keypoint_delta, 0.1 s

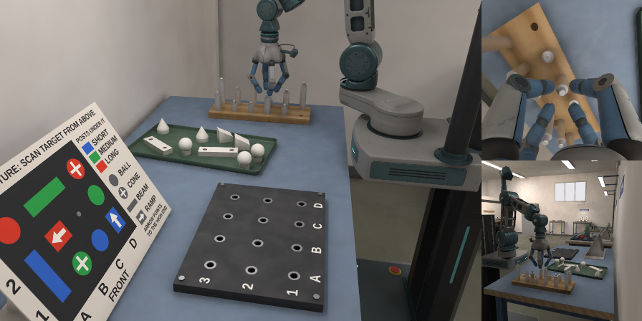R 94 455 1381, 0 100 0, -99 0 -13, 38, tips 0 -28 158, 29 0 158, 0 29 158, -29 0 158. Base. Camera 571, 0 47 88, 100 0 0

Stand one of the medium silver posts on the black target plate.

R500500500478500497522499503t500508497i489500495m500489495r511500495 B500500500
